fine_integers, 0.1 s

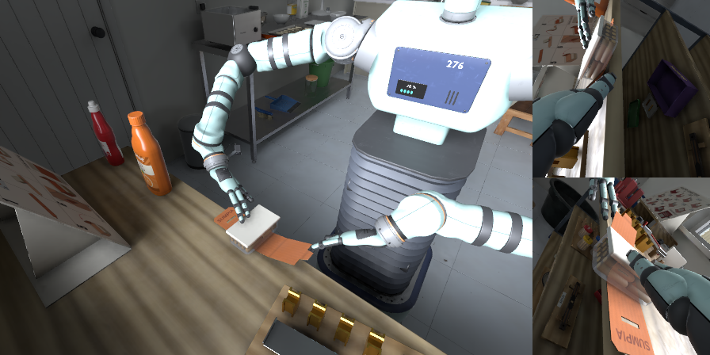R 505 -304 729, 12 22 -97, 45 86 25, 25, tips 47 87 62, 23 121 81, 4 130 84. L 489 1 719, 37 -1 -93, -38 91 -16, 23, tips 47 -87 62, 22 -118 85, 3 -129 86. Camera 870 90 1258, -61 -48 -63, -61 79 -2
50546,-30400,72884,7255,29681,3791,2545,4680,8739,6236,2269,12091,8076,363,12997,8394,48899,87,71882,-5776,27135,-1237,2342,4684,-8724,6250,2187,-11788,8478,327,-12864,8557

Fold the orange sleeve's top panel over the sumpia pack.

50525,-30441,72774,7265,29735,3628,2371,4672,8771,6244,2337,12035,7885,284,12777,8648,49767,-1277,74560,-5691,27480,-974,2389,4692,-8719,6252,2245,-11995,8192,324,-12875,8544
